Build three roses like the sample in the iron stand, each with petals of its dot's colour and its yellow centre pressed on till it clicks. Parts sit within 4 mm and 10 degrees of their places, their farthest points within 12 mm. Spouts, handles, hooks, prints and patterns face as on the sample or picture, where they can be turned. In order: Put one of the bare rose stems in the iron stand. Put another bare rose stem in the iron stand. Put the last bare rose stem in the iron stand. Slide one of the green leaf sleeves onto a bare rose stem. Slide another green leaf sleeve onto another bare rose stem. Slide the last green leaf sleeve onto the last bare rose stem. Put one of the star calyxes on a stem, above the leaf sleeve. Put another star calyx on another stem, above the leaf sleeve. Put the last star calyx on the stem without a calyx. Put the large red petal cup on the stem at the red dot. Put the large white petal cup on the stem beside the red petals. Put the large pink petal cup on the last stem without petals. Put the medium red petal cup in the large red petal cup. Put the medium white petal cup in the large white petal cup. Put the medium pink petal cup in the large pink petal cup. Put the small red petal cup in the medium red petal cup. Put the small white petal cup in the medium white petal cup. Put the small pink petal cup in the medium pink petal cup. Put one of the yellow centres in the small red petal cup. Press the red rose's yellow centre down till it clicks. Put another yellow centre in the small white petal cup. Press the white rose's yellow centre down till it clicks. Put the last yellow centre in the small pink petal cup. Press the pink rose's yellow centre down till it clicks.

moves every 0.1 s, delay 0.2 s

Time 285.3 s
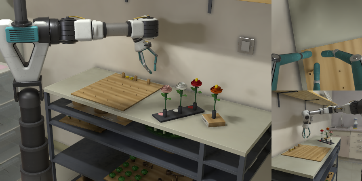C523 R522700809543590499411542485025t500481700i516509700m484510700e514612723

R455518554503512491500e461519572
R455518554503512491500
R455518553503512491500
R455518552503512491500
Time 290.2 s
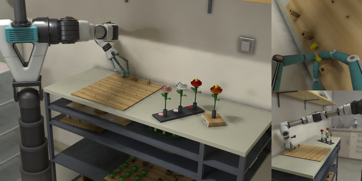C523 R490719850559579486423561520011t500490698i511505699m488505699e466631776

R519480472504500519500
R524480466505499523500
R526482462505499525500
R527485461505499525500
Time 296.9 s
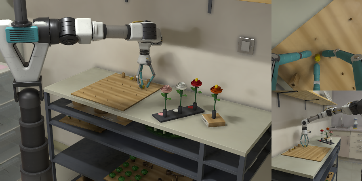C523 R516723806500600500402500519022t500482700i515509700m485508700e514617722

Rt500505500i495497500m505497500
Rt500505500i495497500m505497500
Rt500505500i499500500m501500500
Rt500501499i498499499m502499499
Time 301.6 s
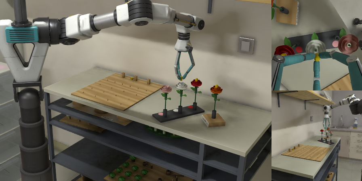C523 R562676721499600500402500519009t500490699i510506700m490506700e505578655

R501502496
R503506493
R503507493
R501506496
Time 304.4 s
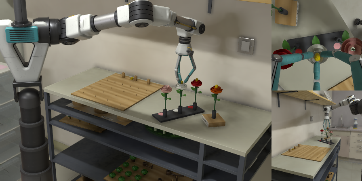C523 R564679719500600500402500519020t500484699i514508700m486508700e506580655

hold
hold
hold
hold
Rt500502500i497498499m501499500
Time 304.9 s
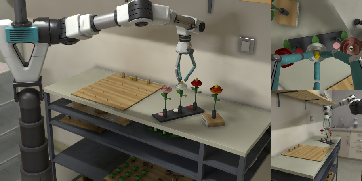C523 R564678719500600500402500519020t500484699i514508700m486508699e506579654

Rt500505500i495497499m504498500
Ri495497500
Rt500505500m504498500
Ri497498500m504498500
Ri497498499m502499499
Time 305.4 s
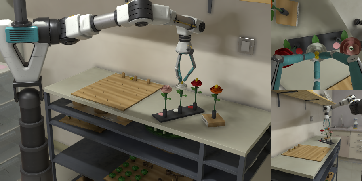C523 R564678719500600500402500519009t500489699i509505700m490506699e506579654

Rt500509497i487493495m511493496
Rt500501500i499499500m501499500
R498499500t500506498i492496497m508496498
R498500500t500498501i503501501m499501501
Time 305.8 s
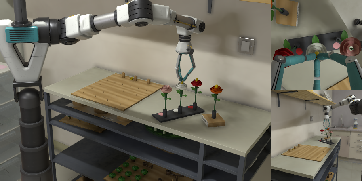C523 R564678719500600500402500519000t500494699i504503698m494503698e506579654

R498502500
R499504500i502501501
R499505501
R499505501
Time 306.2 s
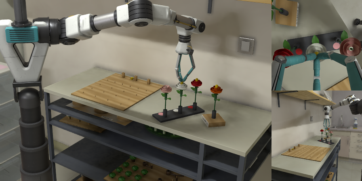C523 R564679719500600500402500519003t500492700i507504699m494504699e506579654

R499506501
R499508500m500500501
R500509500m500500501
Ri500501500e505511503
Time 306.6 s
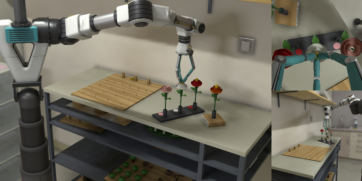C523 R564680719500600500402500520004t500491699i507504699m493504699e506580655

hold
Rt500501500
hold
Ri500500501
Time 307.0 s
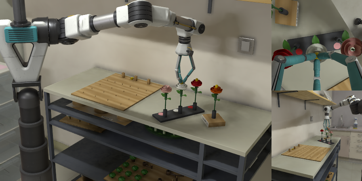C523 R564680719500600500402500520004t500492699i507504699m493505699e506581654

hold
R499505500t500494500i505503501m495502501
R498501500t500493500i506504501m494502501
R498497501t500494500i505504501m494502501
R497490501t500496501i503503501m496502501
R497488500t500499500i502501500
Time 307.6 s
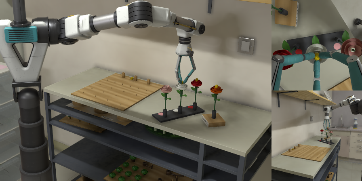C523 R564681719499600500402499519013t500487699i511506699m489506700e506581655

R497488500t500502500i499499499m501500499
R498491500m502499499
Ri499499500
Ri499499500m501500500
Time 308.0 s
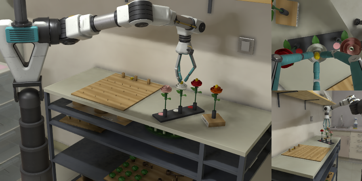C523 R564678719500600500402500519017t500486699i513508699m487507700e505579654

R498498500
hold
hold
R498493503500499500500t500497500i502501500m498501500
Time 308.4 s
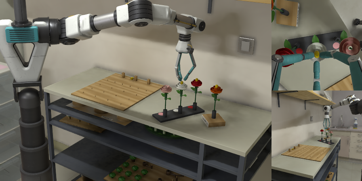C523 R564677719500600500402500519015t500486699i512507699m488507699e505579654

R496488506500498500500t500493500i506503500m494503500
R490489517500497500500i506503500
R483495529500496499500
R476505544500494500500m499501500
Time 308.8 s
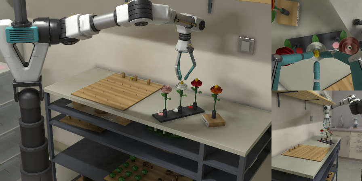C523 R563675720499600500402499518024t500481699i516509699m484509699e505578654

R472513554500493500500e516511531
R468518560500492500500e519515537
R467519562500492500500e519517540
R466519562500492500500e518516543
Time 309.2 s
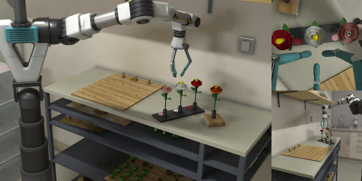C523 R556677734500600500401500512028t500479699i518510699m482510699e509579663

R467519562500492500500e517518546
R467519562501492500500e516522548
R467519562501492500500e514524548
R466519561501492500500e512527550
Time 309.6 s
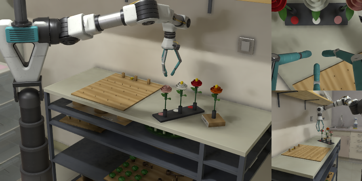C523 R545684754500600499400500502028t500479699i518510699m482510699e514584677

R466519561500492500500e510530552
R466519561500492500500e508535554
R467519561500492500500
R467519561501492499500
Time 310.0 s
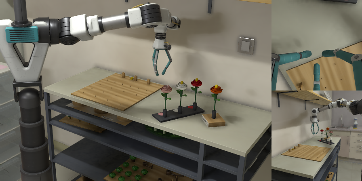C523 R534691775499600499400499493028t500479699i518510699m482510699e518593693

R467519560501492499500
R466519560501492499500
R467518560500492500500
R467518560500491500500
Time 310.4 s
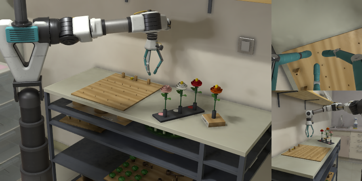C523 R522698798500600500402500482028t500479699i518510699m482510699e517606711

R467518560500491500500
R467519560501492499500
R467518560501492499500
R468518558501492499500
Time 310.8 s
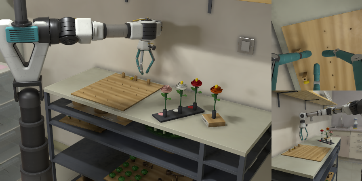C523 R513704816499600499404499474028t500479699i518510699m482510699e511620730

R469518555501492500500
R473520547501493500500
R478521536501495499500
R486520522501497499500
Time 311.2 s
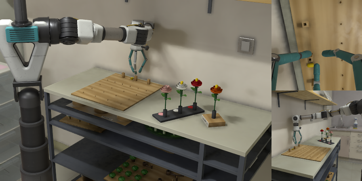C523 R503711836499600499406499465028t500479699i518510699m482510699e499629749

R493517511501498499500
R498511502
R499505499
hold
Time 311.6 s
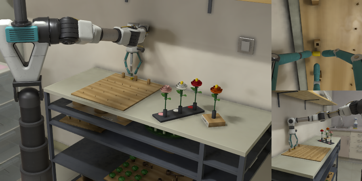C523 R498718844500600499408499461028t500479699i518510699m482510699e493632755

hold
hold
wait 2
R499498497
R499497496
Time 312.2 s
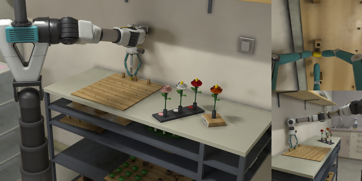C523 R498719844500600500408500461028t500479699i518510699m482510699e493633755

hold
R499497497
hold
hold
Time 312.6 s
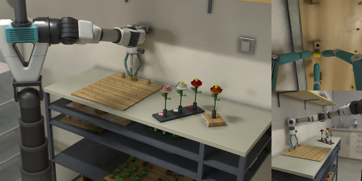C523 R498719844500600500408500461028t500479699i518510699m482510699e494632754

R499503498
R499508498
R499512498
R499512498
R499510498
R499508498
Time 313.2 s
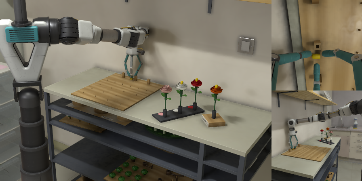C523 R498722844500600500408500461028t500479699i518510699m482510699e493634755

R499505498
hold
hold
hold
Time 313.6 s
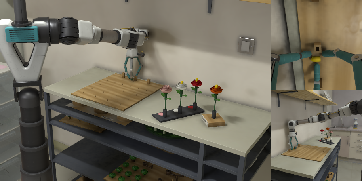C523 R498725843500600500408500461028t500479699i518510699m482510699e492635755

Rt500503500i498499500m502499500
Rt500505500i496498500m504498500
Rt500505500i496498500m504498500
Rt500505500i496498500m504498500
Rt500501500i499500500m500499500
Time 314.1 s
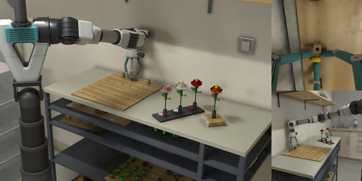C523 R498725843500600500408500461021t500483699i515509699m485509699e492635755

Rt500503499i496497499m504497499
hold
Rt500503499i496498499m505497499
hold
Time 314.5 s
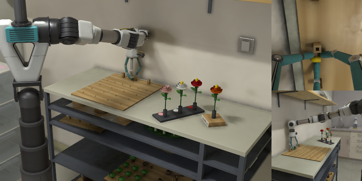C523 R498725843500600500408500461016t500486699i513507699m487508699e492635755

hold
R499494498
R499490498
R499484499
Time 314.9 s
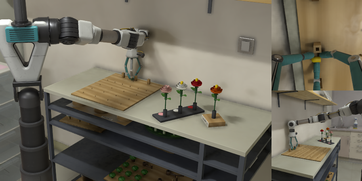C523 R498725843500600500408500461016t500486699i512507699m487508700e492635755

R498481498
R495482492500497500500
R490486484500493500500
R482492471500488500500
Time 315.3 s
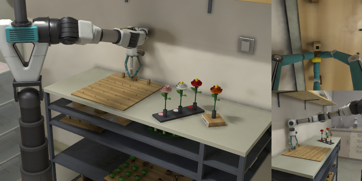C523 R498720843500600500408500460016t500486699i512507699m487508700e494633754

R476497459500484500500
R470500450500480500500
R466502445500478501500
R465503443499476501500
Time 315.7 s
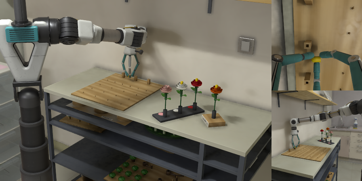C523 R493718834500600500414500449016t500486699i512507699m487508700e502630744

R464504442499476501500
R465504443499477501500
R466504446500478501500
R470504451499480501500
